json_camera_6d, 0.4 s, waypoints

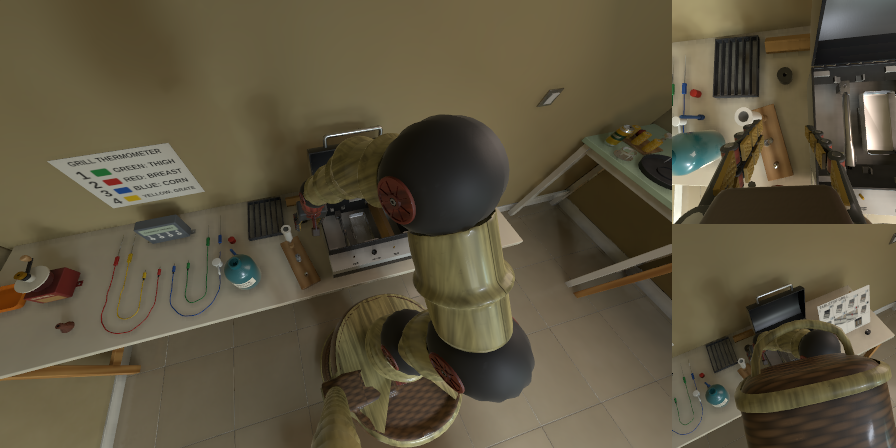R -105 -4 859, -18 28 94, 96 -17 23, 68. Base. Camera 953, 0 -53 -85
{"arm": {"position": [-0.105, -0.004, 0.859], "rotation": [-0.222, -0.944, 0.243, 0.958, -0.166, 0.232], "gripper": 0.068}, "base": [0.000, 0.000, 0.000]}

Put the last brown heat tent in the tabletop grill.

{"arm": {"position": [-0.152, -0.071, 0.897], "rotation": [0.226, -0.927, 0.300, 0.958, 0.267, 0.105], "gripper": 0.068}, "base": [0.000, 0.000, 0.000]}
